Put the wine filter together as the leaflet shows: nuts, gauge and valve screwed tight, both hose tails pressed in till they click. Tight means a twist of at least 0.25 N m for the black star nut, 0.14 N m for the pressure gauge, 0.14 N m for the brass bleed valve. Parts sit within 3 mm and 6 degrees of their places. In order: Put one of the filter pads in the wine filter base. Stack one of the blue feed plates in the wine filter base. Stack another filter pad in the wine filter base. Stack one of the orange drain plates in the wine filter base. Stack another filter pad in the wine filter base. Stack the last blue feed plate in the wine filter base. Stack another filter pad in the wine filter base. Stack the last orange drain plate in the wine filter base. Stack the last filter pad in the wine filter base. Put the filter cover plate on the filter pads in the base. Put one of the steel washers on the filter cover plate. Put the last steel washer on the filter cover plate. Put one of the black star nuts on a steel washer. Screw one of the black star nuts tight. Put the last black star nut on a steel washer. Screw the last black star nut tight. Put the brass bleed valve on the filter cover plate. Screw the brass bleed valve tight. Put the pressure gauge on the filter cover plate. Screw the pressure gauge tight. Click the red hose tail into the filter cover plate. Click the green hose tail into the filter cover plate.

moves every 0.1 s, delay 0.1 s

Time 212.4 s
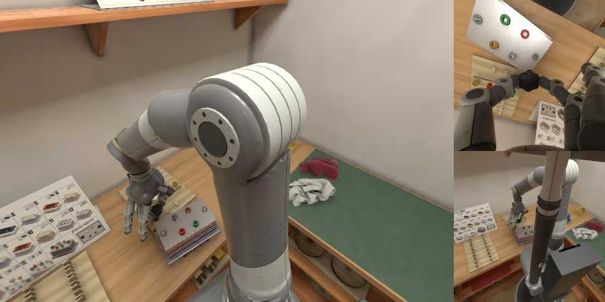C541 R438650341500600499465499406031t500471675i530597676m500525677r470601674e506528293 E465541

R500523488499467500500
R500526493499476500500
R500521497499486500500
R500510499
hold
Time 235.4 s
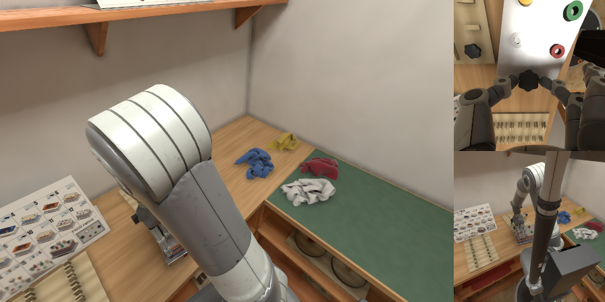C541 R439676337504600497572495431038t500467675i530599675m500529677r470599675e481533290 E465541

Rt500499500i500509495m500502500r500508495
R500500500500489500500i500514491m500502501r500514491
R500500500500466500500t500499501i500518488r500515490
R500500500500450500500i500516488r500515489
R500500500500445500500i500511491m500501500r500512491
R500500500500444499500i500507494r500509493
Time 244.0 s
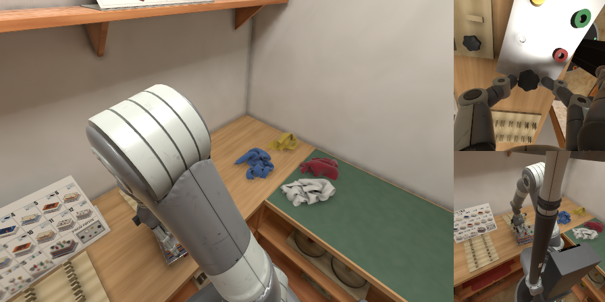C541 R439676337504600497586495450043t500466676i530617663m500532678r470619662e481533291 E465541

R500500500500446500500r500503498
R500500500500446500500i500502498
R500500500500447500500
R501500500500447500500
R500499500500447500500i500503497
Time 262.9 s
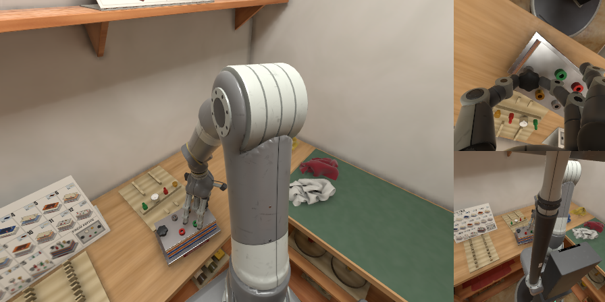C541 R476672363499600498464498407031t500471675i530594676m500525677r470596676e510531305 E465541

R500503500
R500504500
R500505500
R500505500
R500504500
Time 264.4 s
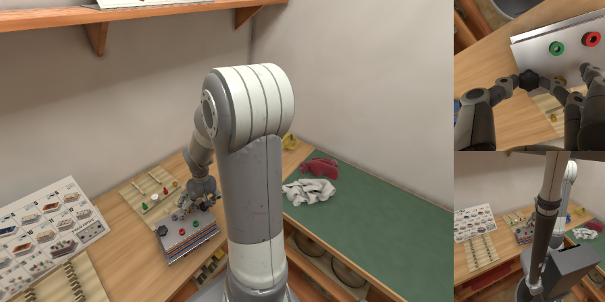C541 R476675363498600500404498472031t500471675i530594676m500525677r470596676e507531306 E465541

R500500500500548500500
R500500500500548500500
R500501500500548500500
R501500500500548500500
R501500500500548501500
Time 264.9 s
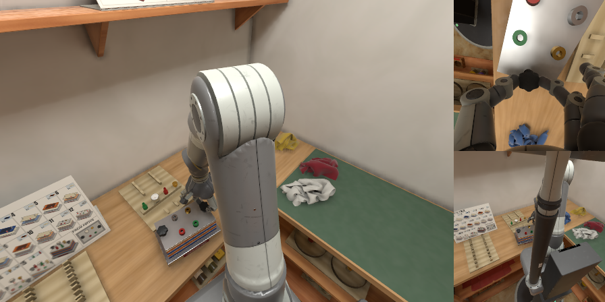C541 R476675363499600501427498568031t500471675i530594676m500525677r470596676e503531304 E465541

R501501500500548501500
R501500500500548500500
R501500500500548500500
R501501500500549500500
R501500500500550500500
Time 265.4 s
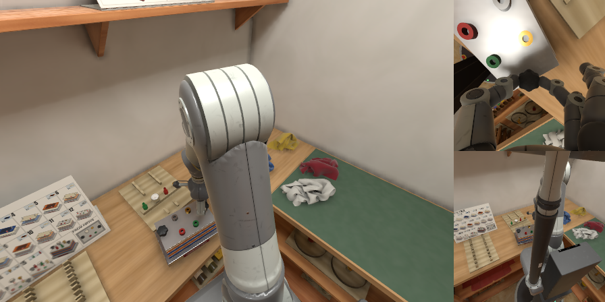C541 R476675363500600502512498599031t500471675i530594676m500525677r470596676e500531302 E465541

R501500500500550500500
R501501500500550500500
R501500500500550500500
R501500500500550500500
R501501499500551500500
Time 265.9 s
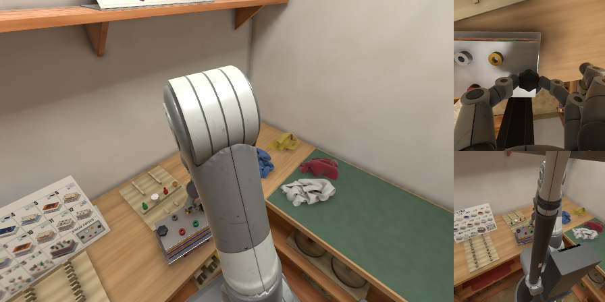C541 R477675363501600501589498545030t500471675i530594676m500525677r470596676e496531301 E465541

R501500499500552500500
R501500499500552500500
R500501499500552500500
R500501499500553500500m500471489r500499500
R500500499500553500500
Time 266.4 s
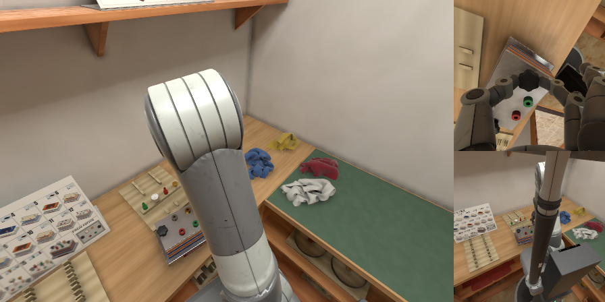C541 R476676363501600499586499448030t500471675i530594676m500525677r470596676e491532300 E465541

R500500499500553500500
R500501499499552500500
R500501499499538500500
R500500499500517500500
hold
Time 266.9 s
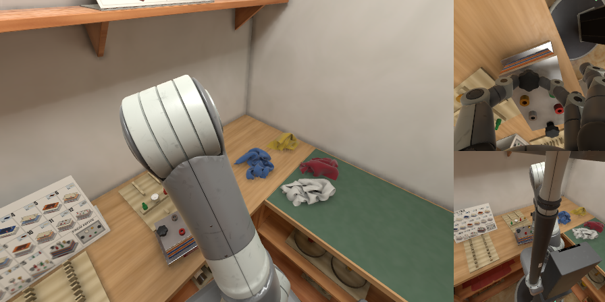C541 R476676363500600498519498402030t500471675i530594676m500525678r470595676e485534298 E465541

hold
Rt500514496m500479493
Rt500504499m500494499
Rt500499500m500501500
R500501500t500498500m500502500
R500501500t500497500m500503500
Rt500497500m500504500
Rt500497500
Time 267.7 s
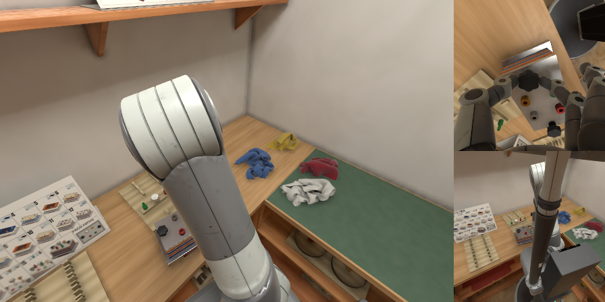C541 R476676363500600498516498401036t500468676i530594676m500528678r470595676e485534298 E465541

Ri500504498m500503500r500504498
Rt500499500i500515492m500502500r500516491
Ri500517491r500520489
R500500500500495499500i500516490m500501500r500519488
R500499500498475499500i500514490r500514489
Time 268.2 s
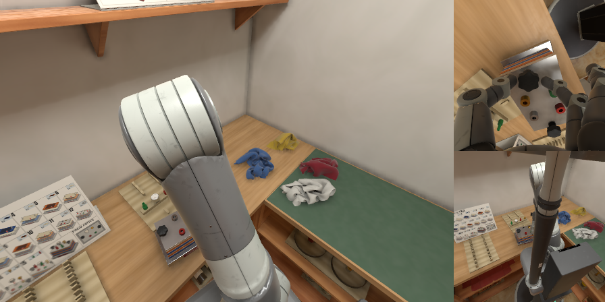C541 R476676363500600498516498401043t500465676i530607670m500532678r470608669e485534298 E465541

R500499501497455499500i500512491r500509492
R501499501498447499500i500509493r500507494
R500500500499445499500i500505496
R500500500500444500500i500503498
R500500500500444500500
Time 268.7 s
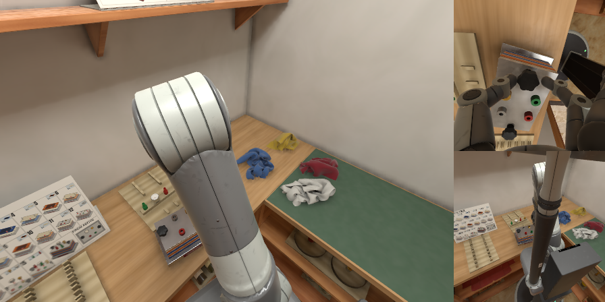C541 R476675363505600497582494443043t500465676i530623658m500532678r470624657e488533300 E465541

R500500500500445500500
R500500500500447500500
R500499500500448500500
R500499500500449500500
R500500500500450500500
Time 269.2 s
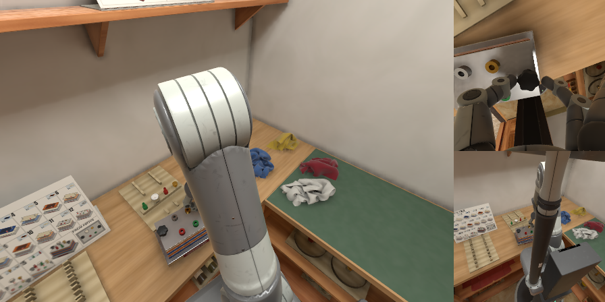C541 R476675363505600503590494544043t500465676i530625657m500532678r470625657e494531300 E465541

R500500500499451500500
R500500500499452500500
R501500500500453500500
R501500500500454500500
R500500500500455500500
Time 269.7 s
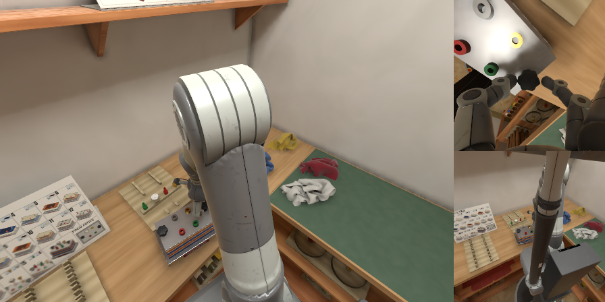C541 R476675363501600505516495599043t500465676i530625657m500532678r470625657e499531301 E465541

R500500500500455500500
R500500500499456500500
R500500500499456500500
R500500500500455501500
R500500500500455501500
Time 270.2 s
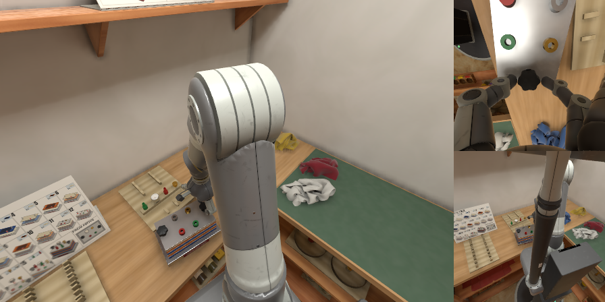C541 R476675363497600504434495575043t500465676i530625657m500532678r470625657e503530303 E465541

R501500500500456500500
R500500500500455500500
R499500500500454500500
R500500500500454500500
R500500501500453500500
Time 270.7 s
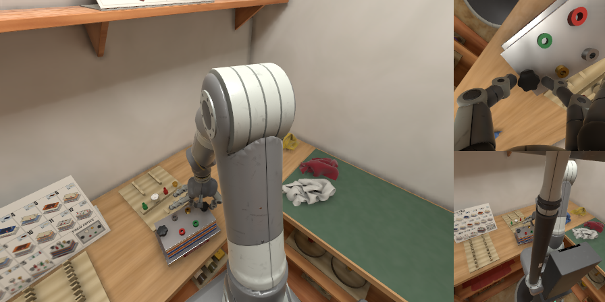C541 R476675363495600500400495506043t500465676i530625657m500532678r470625657e507531305 E465541

R500500500500453500500
R500500500500469500500
R500500500500489500500
hold
hold
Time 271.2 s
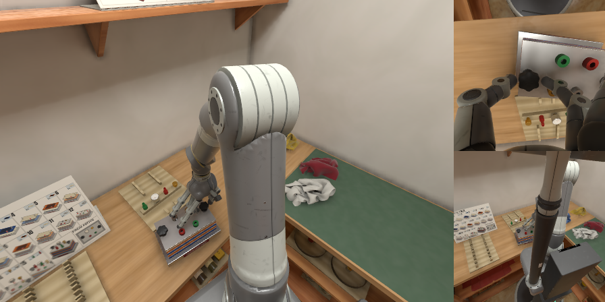C541 R476675363496600497423495437043t500465676i530625657m500532678r470625657e509532308 E465541

Rt500505500m500495500
hold
Rm500495500
Rt500500501m500499500
Rt500506498i500499501m500491497r500498502
Rt500514496i500495504m500479493r500493506
Rt500520493i500492507m500470488r500493506
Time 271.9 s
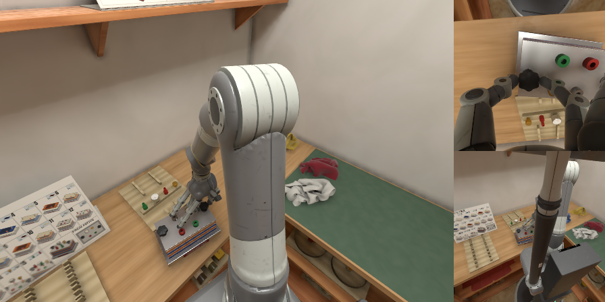C541 R476675363496600497422495437035t500469676i530625657m500527678r470624657e509532308 E465541

Ri500493506m500472489r500492506
R500499500500508500500t500521493i500492506m500471488r500492506
R500499500500527500500i500491506r500492506
R500499500500543500500i500493505r500492505
R500499500500547500500t500520493i500492505r500492505
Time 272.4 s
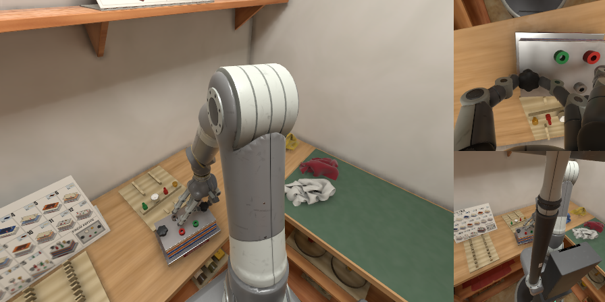C541 R476676363495600498412495453031t500471675i530612667m500525677r470613667e508531307 E465541

R500499500500547500500i500492505r500492505
R500499500500547500500r500492505
R500499500500545500500i500495503r500492504
R500499500500544500500
R500499500500545500500
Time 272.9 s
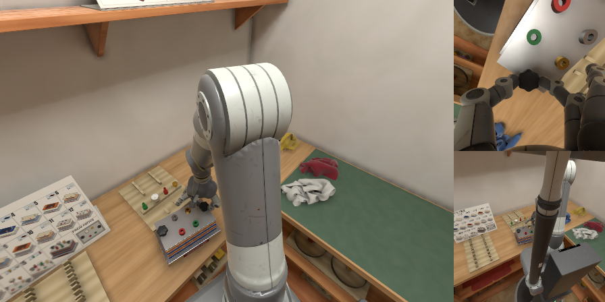C541 R476676363495600502409495540031t500471675i530603673m500525677r470600674e505531304 E465541

R500499500500545500500i500498501r500497501
R500499500500545500500
R500499500500545500500
R500499500500545500500
R500499500500546500500
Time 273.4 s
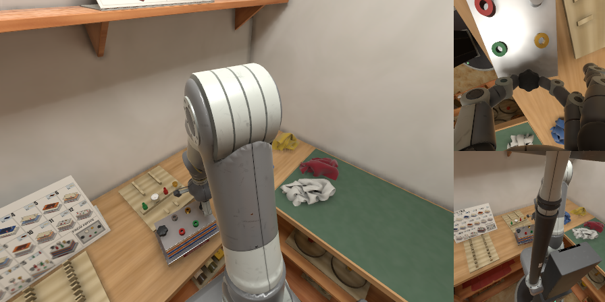C541 R476676363498600505472495596031t500471675i530600675m500525677r470595676e501530302 E465541

R500499500500546500500
R500499500500547500500
R500499500500548500500
R501499500500549500500
R501499500500550500500
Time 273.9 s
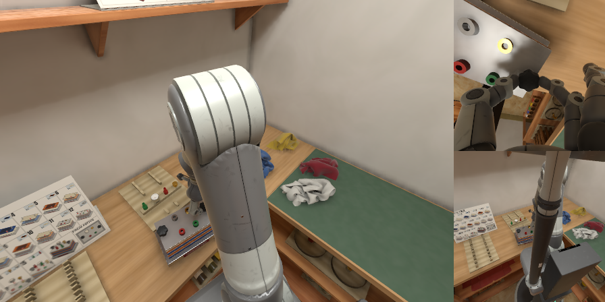C541 R476676363503600504559495581031t500471675i530600675m500525677r470595676e497531301 E465541

R500499500500551500500
R500499500500552500500
R501499500500553500500
R501499500500554500500
R501499500500555500500
